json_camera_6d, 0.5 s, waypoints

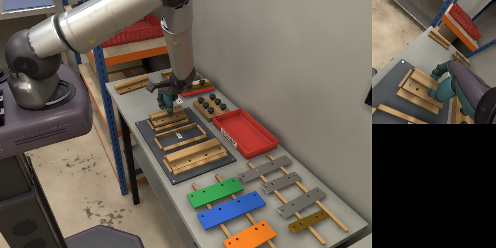R -72 -50 1138, 0 79 61, -45 -55 70, 28, tips 15 26 124, 24 68 125, 6 68 125, -10 42 56, -22 42 51. Base. Camera 1552, 0 -79 -61
{"arm": {"position": [-0.072, -0.050, 1.138], "rotation": [-0.891, 0.278, -0.358, -0.453, -0.546, 0.704], "gripper": 0.028, "thumb": [0.015, 0.026, 0.124], "index": [0.024, 0.068, 0.125], "middle": [0.006, 0.068, 0.125], "ring": [-0.010, 0.042, 0.056], "little": [-0.022, 0.042, 0.051]}, "base": [0.000, 0.000, 0.000]}

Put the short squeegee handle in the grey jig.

{"arm": {"position": [-0.074, -0.046, 1.140], "rotation": [-0.890, 0.317, -0.326, -0.453, -0.546, 0.705], "gripper": 0.013, "thumb": [0.017, 0.046, 0.118], "index": [0.022, 0.058, 0.122], "middle": [0.006, 0.058, 0.121], "ring": [-0.010, 0.043, 0.056], "little": [-0.022, 0.042, 0.051]}, "base": [0.000, 0.000, 0.000]}
